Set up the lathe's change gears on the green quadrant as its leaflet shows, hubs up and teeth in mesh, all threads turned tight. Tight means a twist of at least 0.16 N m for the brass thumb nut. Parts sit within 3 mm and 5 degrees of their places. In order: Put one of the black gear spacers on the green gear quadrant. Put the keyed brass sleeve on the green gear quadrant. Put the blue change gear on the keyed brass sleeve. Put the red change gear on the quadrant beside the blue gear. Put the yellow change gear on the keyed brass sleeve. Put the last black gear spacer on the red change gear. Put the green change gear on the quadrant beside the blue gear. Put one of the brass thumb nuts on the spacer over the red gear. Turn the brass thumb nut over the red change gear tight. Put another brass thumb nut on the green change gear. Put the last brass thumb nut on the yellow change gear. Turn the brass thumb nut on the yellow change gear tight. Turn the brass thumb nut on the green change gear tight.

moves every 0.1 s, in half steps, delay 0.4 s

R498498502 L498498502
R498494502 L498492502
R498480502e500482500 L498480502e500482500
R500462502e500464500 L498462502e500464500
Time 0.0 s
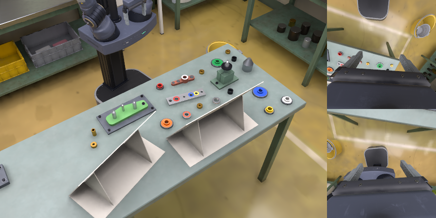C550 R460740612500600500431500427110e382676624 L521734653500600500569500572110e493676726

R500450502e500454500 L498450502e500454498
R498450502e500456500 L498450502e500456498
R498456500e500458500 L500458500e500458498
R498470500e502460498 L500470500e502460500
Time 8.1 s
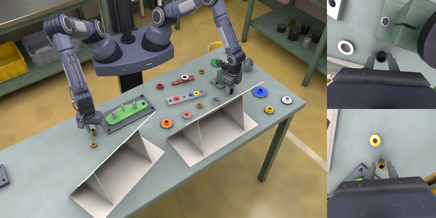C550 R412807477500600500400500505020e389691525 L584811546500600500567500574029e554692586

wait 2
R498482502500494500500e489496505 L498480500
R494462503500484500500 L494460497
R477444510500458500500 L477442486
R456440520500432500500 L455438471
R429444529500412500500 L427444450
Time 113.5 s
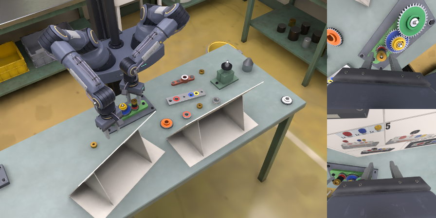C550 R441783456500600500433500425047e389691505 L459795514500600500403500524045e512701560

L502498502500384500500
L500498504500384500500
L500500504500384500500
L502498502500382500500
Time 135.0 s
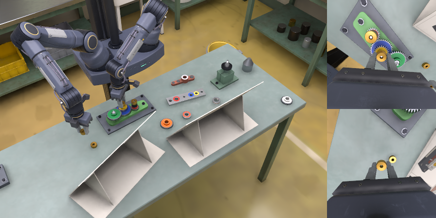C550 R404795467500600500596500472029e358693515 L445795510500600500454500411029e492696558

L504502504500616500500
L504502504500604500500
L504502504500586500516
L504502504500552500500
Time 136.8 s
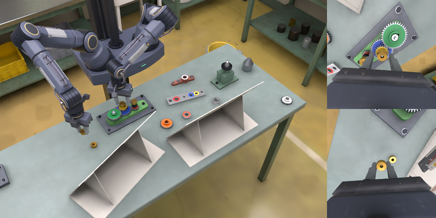C550 R404795467500600500596500472029e358693515 L445795510500600500400500501045e498701556

L502498502500382498500
L500500502500382500500
L500498504498384500500
L502498504500384500500
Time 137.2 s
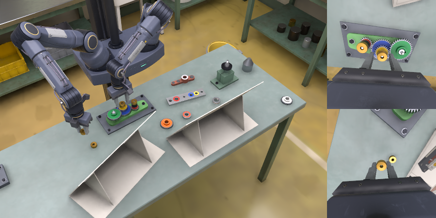C550 R404795467500600500596500472029e358693515 L445795510500600500434500425045e492695558

L500498504500384500500
L500500502500382500500
L500498502500384500500
L502498502500384500500
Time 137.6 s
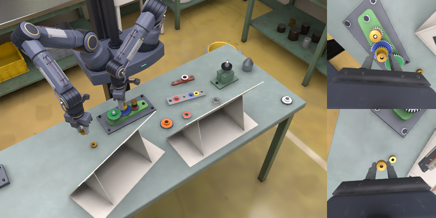C550 R404795467500600500596500472029e358693515 L445795510500600500513500401045e485691561

L502498502500382500500
L500498504500382500500
L500498502500384500500
L500498502500382500500
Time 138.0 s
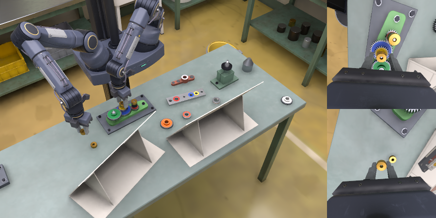C550 R404795467500600500596500472029e358693515 L445795510500600500583500444045e477688563

L502498502500382500500
L500498504500384500500
L500500504500384500500
L500500502500384500500
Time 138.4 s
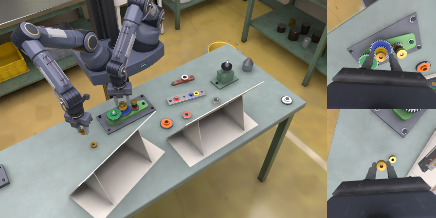C550 R404795467500600500596500472029e358694515 L445795510500600500596500527045e468686566

L502498502500384500500
L502498502500384500500
L502498504500384500500
L500500504500384498500
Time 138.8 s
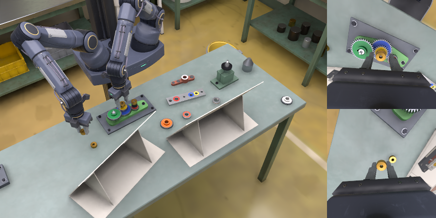C550 R404795467500600500596500472029e358694515 L445795510500600500543500590045e459686569

L500500502500384498500
L500498502500386500500
L502498502498398500500
L502498502498416500460
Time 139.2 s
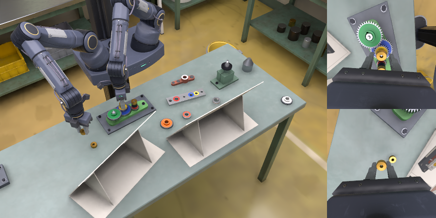C550 R404795467500600500596500472029e358694515 L445795510500600500460500592045e449687572

L500498504500450500460
L500498504500482500460
L502500502500498500462
hold
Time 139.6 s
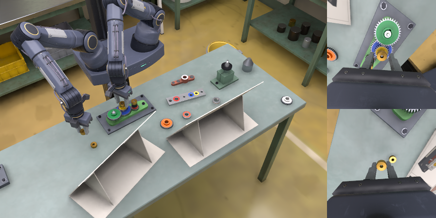C550 R404795467500600500596500472029e358694515 L445795510500600500407500537045e441690574

hold
hold
hold
L504500502500530500500
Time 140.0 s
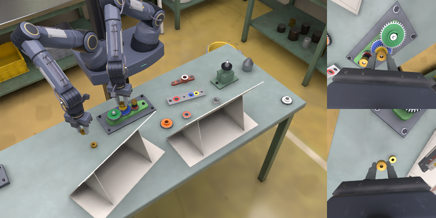C550 R403795467500600500596500472029e358694515 L445795510500600500403500523029e441691574

L504500502500560500500
L504500502500590500500
L504500502500608500500
L502500502498618500500
L502500502500618500500
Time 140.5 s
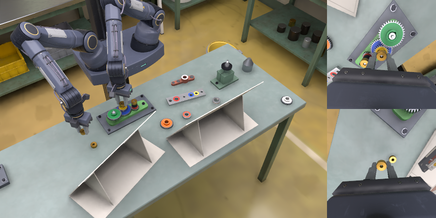C550 R404795467500600500596500472029e358694515 L445795510500600500409500542029e443690573

L502500504500620500500
L502500504500620500500
L502500504500618500500
L501500506500616500500
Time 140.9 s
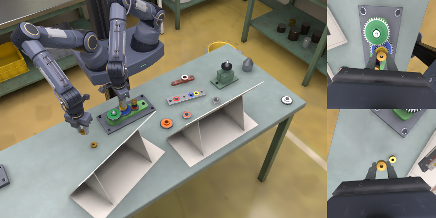C550 R404795467500600500596500472029e358694515 L445795510500600500467500594029e451687571

L501500506500616500500
L501500506500616500500
L501500508500618500500
L501500508502618500500
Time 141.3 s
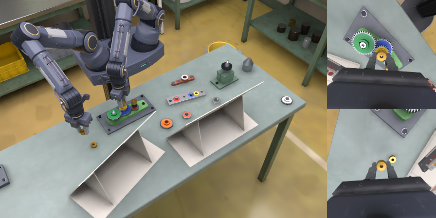C550 R404795467500600500596500472029e358693515 L445795509500600500551500586029e461686568

L503500508502618500500
L503500508502616500500
L505500509502616500500
L505500509502616498500
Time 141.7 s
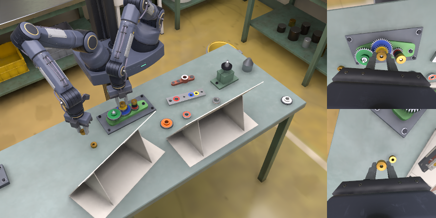C550 R404795467500600500596500472029e358693515 L445795509500600499598500518029e470686565

L505500509502616498500
L505500509502618498500
L507500507502616498500
L507500507500618498500
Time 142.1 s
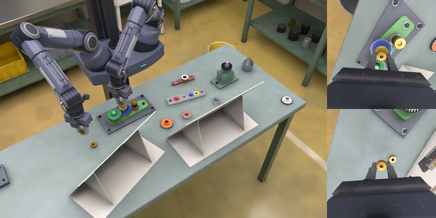C550 R403795467500600500596500472029e358693515 L444795509500600499579500438029e479688563

L507500507500616498500
L508500505500618498500
L508500505500618498500
L508500505500618498500
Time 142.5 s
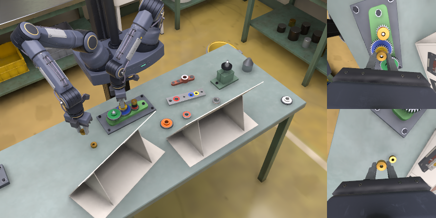C550 R403795467500600500596500472029e358693515 L444795510499600500506500400029e487692560

L508500505500618498500
L506500503500616498500
L506500503500616500500
L506500503498616500500
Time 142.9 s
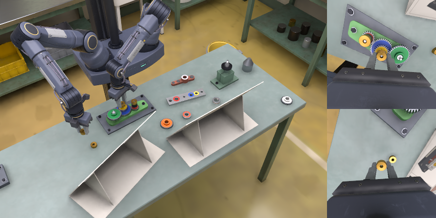C550 R404795467500600500596500472029e358693515 L444795510499600500428500431029e494697557

L506500503498602500500
L504500502500584500516
L504500502500550498500
hold
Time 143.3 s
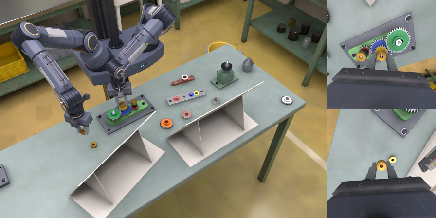C550 R404795467500600500596500472029e358693515 L445795510500600500400500508029e499702556

L502500502500502500500
hold
hold
hold
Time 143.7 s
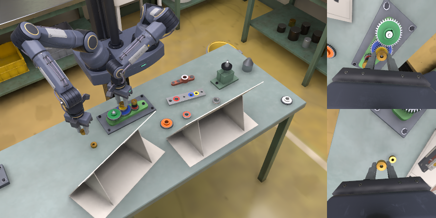C550 R404795467500600500596500472029e358693515 L445795510500600500411500546045e501704555

hold
L502498504500472500500
L502498504500440500500
L500498502500412500500
L500498502500394500500
L500498502500386500500e479480506
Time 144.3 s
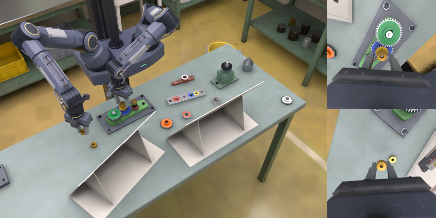C550 R404795467500600500596500472029e358693515 L445795510500600500410500544045e501704555

L500498504498384500500
L500498502500382498500
L500498504500382500500
L500498502500382500500
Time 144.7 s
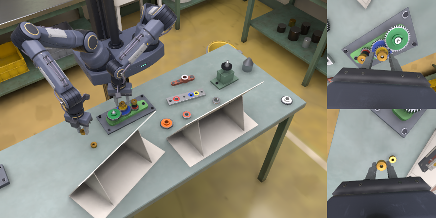C550 R404795467500600500596500472029e358693515 L445795510500600500402500479045e497700556

L502498502500384500500
L502498502500382500500
L502498502500382500500
L500498504500384500500
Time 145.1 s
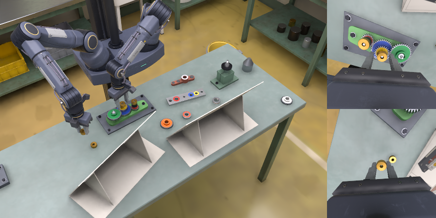C550 R403795467500600500596500472029e358693515 L445795510500600500451500413045e491694558

L500498504500382500500
L500498504500382500500
L502498502500382500500
L502498502500384500500
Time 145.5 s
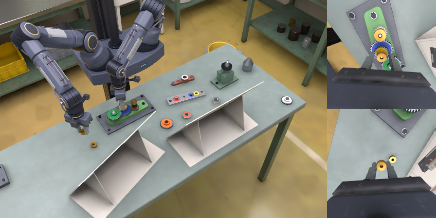C550 R404795467500600500596500472029e358693515 L445795510500600500534500406045e483690561

L500498502500382500500
L500500502500382500500
L500500504500382500500
L502498504500382500500
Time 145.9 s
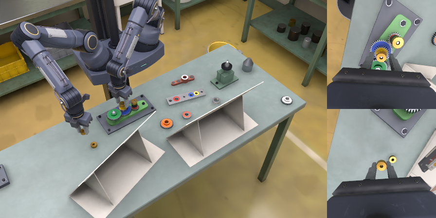C550 R404795467500600500596500472029e358693515 L445795510500600500593500464045e475687564

L502498502500382500500
L500498502500384500500
L500498502500382500500
L500500504500384500500
